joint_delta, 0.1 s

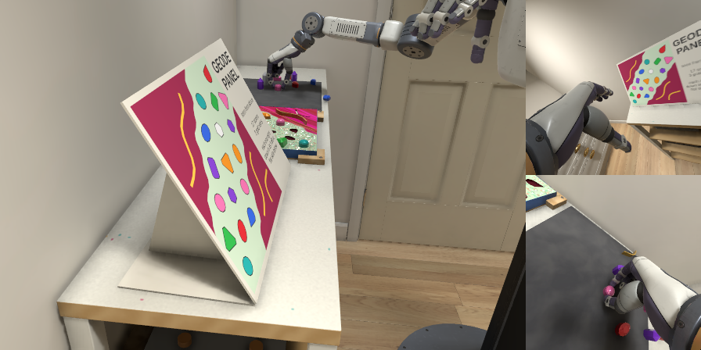R joints -33 52 58 65 70 -56 -26, 251 -817 878, 3 -2 -100, 85 -53 3, 10, tips 15 27 125, 15 61 126, 7 44 74, -10 40 66, -21 39 59. L joints 125 17 -97 143 -113 99 -53, 381 22 1162, 34 0 -94, -94 -2 -34, 96, tips 15 12 123, 21 -106 124, 4 -106 125, -13 -107 122, -28 -104 102. Torso joints 740. Base. Camera 832 470 1257, -34 -82 -45, -93 37 2

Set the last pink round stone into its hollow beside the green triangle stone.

R500500500500500500500490t502514496i502490496m500500497r500500497l501500497 B500500500
